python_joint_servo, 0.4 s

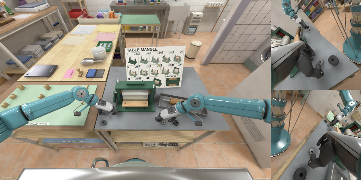R joints 67 55 -101 106 96 -35 -52, 351 -170 25, 0 0 -100, 1 100 0, 23, tips 17 20 106, 17 73 107, 6 43 75. L joints 50 48 -72 96 91 -53 -57, 395 163 25, 0 0 -100, 1 100 0, 23, tips 16 -21 107, 17 -73 108, 6 -43 74. Torso joints 403. Base. Head 0 50. Camera 116 0 595, 64 0 -77, 0 -100 0
right.servo_j([1.175, 0.961, -1.763, 1.858, 1.675, -0.618, -0.907])
right.gripper.move(0.023)
right.move_thumb(0.017, 0.020, 0.106)
right.move_index(0.017, 0.073, 0.107)
right.move_middle(0.006, 0.043, 0.075)
left.servo_j([0.868, 0.833, -1.258, 1.674, 1.584, -0.932, -0.992])
left.gripper.move(0.023)
left.move_thumb(0.016, -0.021, 0.107)
left.move_index(0.017, -0.073, 0.108)
left.move_middle(0.006, -0.043, 0.074)
torso.move(0.403)
base.move(0.000, 0.000, 0.000)
head.move(-0.001, 0.874)

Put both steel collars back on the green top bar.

right.servo_j([1.140, 0.928, -1.764, 1.803, 1.669, -0.599, -0.931])
right.gripper.move(0.020)
right.move_thumb(0.017, 0.022, 0.106)
right.move_index(0.017, 0.071, 0.107)
right.move_middle(0.006, 0.043, 0.074)
left.servo_j([0.838, 0.809, -1.261, 1.618, 1.586, -0.909, -1.042])
left.move_thumb(0.016, -0.020, 0.107)
left.move_index(0.016, -0.073, 0.108)
head.move(-0.003, 0.874)
